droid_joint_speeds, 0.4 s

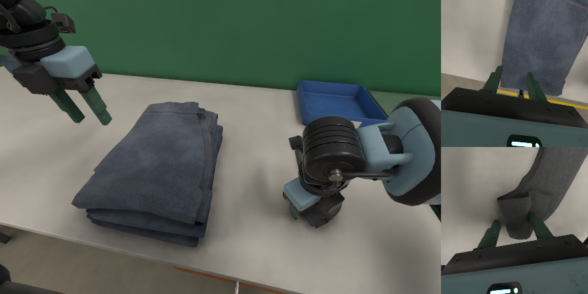R joints 132 33 -103 120 -94 91 53, 446 -148 841, 12 -20 -97, 55 -80 23, 63. L joints 137 61 -76 112 -76 108 55, 461 313 1019, 8 -2 -100, 3 -100 2, 50. Torso joints 322. Base. Head 10 45. Camera 221 14 1225, 70 12 -71, 17 -98 0

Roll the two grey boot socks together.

[0.00, 0.02, 0.00, -0.01, 0.00, -0.01, -0.03, 0.46, 0.00, 0.00, 0.00, 0.00, 0.00, 0.00, 0.00, 0.55, 0.000, 0.000, 0.000, 0.000, 0.00, 0.00]
